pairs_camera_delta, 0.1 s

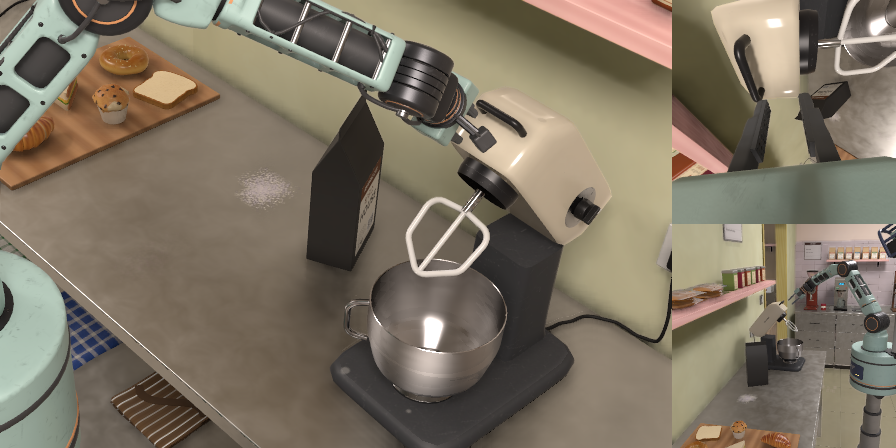R 182 -136 1491, 37 16 91, -50 86 5, 31. Camera 1360, 7 -78 -63

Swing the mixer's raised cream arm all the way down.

position x=+36 y=-24 z=+1 rotation rx=+4.5 ry=+0.4 rz=+1.6
